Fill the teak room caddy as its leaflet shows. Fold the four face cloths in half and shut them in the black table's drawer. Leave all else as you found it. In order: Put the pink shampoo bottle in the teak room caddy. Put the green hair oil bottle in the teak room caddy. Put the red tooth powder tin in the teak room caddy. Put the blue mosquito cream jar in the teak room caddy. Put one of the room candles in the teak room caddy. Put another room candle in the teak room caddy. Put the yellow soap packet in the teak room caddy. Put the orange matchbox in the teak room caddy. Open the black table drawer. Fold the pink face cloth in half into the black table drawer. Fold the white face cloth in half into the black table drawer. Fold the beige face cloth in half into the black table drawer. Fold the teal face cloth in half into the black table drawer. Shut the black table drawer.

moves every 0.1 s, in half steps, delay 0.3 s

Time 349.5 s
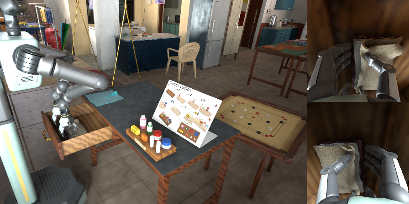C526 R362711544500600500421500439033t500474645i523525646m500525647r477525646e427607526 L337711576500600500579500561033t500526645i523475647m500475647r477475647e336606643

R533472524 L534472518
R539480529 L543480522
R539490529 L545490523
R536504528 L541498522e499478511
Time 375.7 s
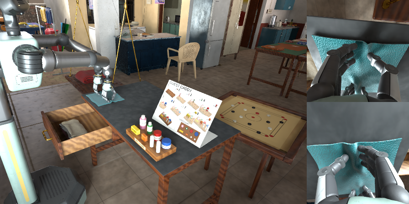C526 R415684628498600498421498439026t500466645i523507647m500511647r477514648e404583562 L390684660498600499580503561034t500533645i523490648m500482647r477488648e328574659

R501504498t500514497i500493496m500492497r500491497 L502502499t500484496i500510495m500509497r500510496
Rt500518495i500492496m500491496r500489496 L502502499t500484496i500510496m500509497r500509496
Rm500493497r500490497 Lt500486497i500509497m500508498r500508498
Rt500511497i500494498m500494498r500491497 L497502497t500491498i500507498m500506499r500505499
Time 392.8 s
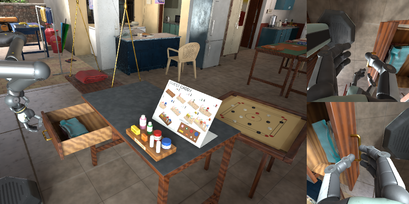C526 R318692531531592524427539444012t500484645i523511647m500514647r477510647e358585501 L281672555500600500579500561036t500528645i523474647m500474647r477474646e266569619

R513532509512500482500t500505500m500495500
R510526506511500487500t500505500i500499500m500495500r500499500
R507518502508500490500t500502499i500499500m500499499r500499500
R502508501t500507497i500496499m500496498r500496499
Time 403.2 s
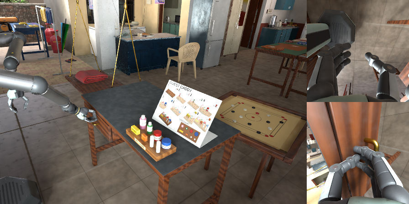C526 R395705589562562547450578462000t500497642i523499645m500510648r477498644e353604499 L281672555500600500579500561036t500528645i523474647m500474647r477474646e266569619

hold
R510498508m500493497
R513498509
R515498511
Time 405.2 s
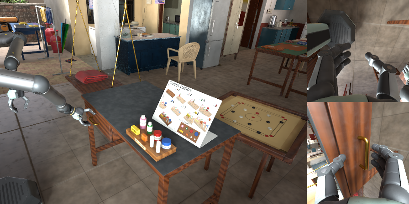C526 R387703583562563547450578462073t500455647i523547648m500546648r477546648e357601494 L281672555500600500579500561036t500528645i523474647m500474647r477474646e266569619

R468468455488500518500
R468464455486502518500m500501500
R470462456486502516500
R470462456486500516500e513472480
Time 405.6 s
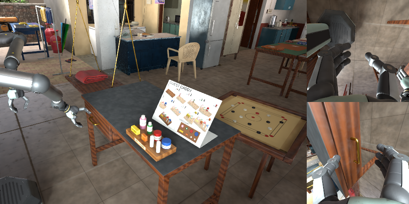C526 R379697573553574541441568455091t500445645i523554647m500553647r477554647e363596485 L281672555500600500579500561036t500528645i523474647m500474647r477474646e266569619

R470462458486500518500
R472460458488502516500
R472462458488502516500
R472460458489500515500
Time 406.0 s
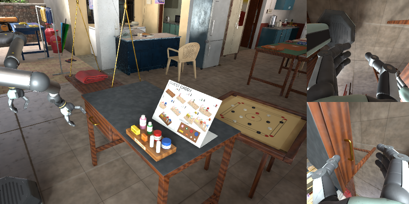C526 R373689564544583534434555449092t500444645i523554647m500554647r477554647e366590478 L281672555500600500579500561036t500528645i523474647m500474647r477474646e266569619

R473460460489500513500
R473460460489502513500
R473458461489502513500
R475456461489500513500
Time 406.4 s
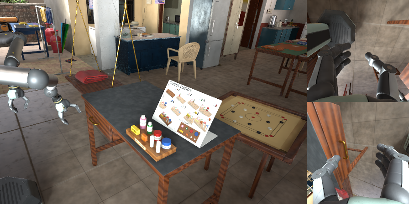C526 R367681554534590526428543445092t500444645i523554647m500554647r477554647e369585473 L281672555500600500579500561036t500528645i523474647m500474647r477474646e266569619

R473456461489500513500
R475456461489502513500e507456488
R476458465491502513500e503444495
R480460470490500511500e501446496 Le500500500
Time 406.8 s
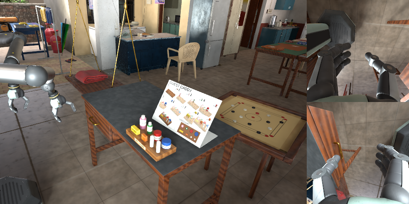C526 R361672545525595519425531442092t500444645i523554647m500554647r477554647e370579469 L281672555500600500579500561036t500528645i523474647m500474647r477474646e266569619

R484470477492500508500e500460500
R490478484495500505500e499470498
R494488491e499482498
R497496497499500502500
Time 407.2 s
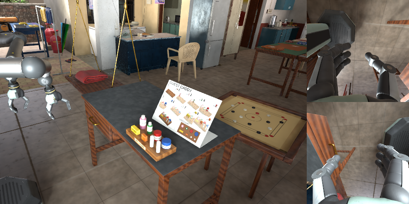C526 R356664538517598513422521441092t500444645i523554647m500554647r477554647e371569466 L281672555500600500579500561036t500528645i523474647m500474647r477474646e266569619

hold
R498498501
hold
hold
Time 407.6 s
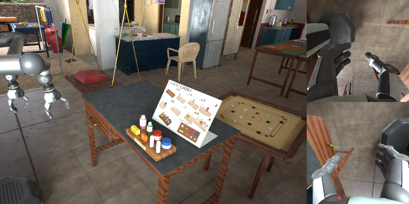C526 R356662536514598511422518440092t500444645i523554647m500554647r477554647e371565466 L281672555500600500579500561036t500528645i523474647m500474647r477474646e266569619

hold
hold
hold
hold
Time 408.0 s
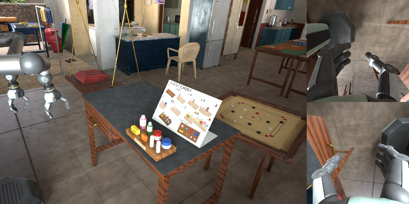C526 R356662537514598511422518440092t500444645i523554647m500554647r477554647e371565466 L281672555500600500579500561036t500528645i523474647m500474647r477474646e266569619

hold
hold
hold
hold
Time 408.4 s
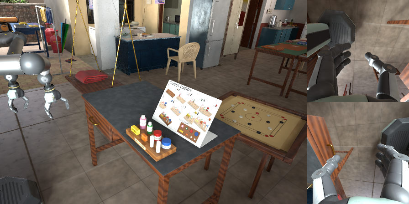C526 R356662537514598511422518440092t500444645i523554647m500554647r477554647e371565466 L281672555500600500579500561036t500528645i523474647m500474647r477474646e266569619

done
